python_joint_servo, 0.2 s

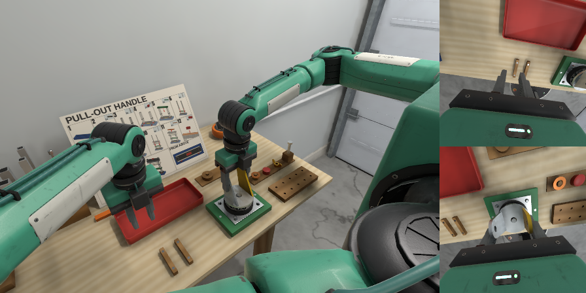R joints 85 13 -98 104 83 -83 93, 477 46 108, -1 0 -100, -4 -100 0, 63. L joints 88 65 -95 119 86 -84 52, 495 318 149, 0 0 -100, -4 -100 0, 28. Torso joints 607. Base. Camera 103 403 598, 64 -51 -58, -64 -77 -2
right.servo_j([1.479, 0.231, -1.702, 1.808, 1.452, -1.444, 1.631])
right.gripper.move(0.063)
left.servo_j([1.538, 1.130, -1.663, 2.069, 1.501, -1.467, 0.900])
left.gripper.move(0.028)
torso.move(0.607)
base.move(0.000, 0.000, 0.000)

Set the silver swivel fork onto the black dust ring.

right.servo_j([1.472, 0.229, -1.706, 1.805, 1.446, -1.441, 1.632])
right.gripper.move(0.053)
